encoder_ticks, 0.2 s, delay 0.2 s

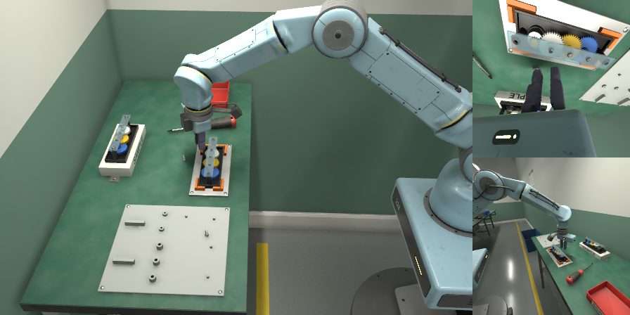R joints 16 52 7 71 -25 68 -53, 679 -143 71, 0 -1 -100, -44 90 0, 14. Torso joints 438. Base. Camera 555 698 741, 3 -76 -65, -100 -4 0
2235,2638,2125,2855,1760,2818,1439,14,438,0,0,2048

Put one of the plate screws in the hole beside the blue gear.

2180,2696,2003,2743,1856,2884,1848,14,438,0,0,2048
